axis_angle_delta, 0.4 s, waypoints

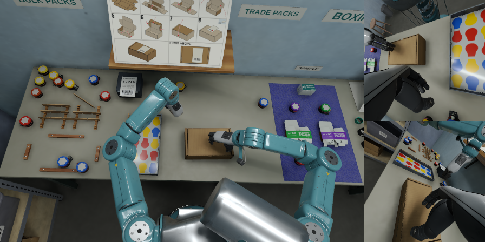R 433 -53 118, -4 -9 -99, 54 84 -10, 61, tips 15 9 124, 21 85 125, 4 85 125. L 608 173 135, 52 27 -81, 49 69 54, 22, tips 15 -27 124, 21 -64 125, 4 -65 125. Base. Camera 120 161 1095, 40 -4 -92, 1 -100 5

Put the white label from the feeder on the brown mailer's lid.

right position: 4.7 -6.3 1.9; rotation: 0.11 -0.34 0.94 16.2; gripper: 3.4; thumb: 0.0 1.3 0.0; index: 0.0 -1.2 0.0; middle: 0.0 -1.4 0.0
left position: 1.2 6.6 -0.3; rotation: 0.48 -0.52 -0.71 17.7; gripper: 2.2; thumb: 0.0 0.0 0.0; index: 0.0 -0.2 0.0; middle: 0.0 0.0 0.0
base: 0.0 0.0 0.0
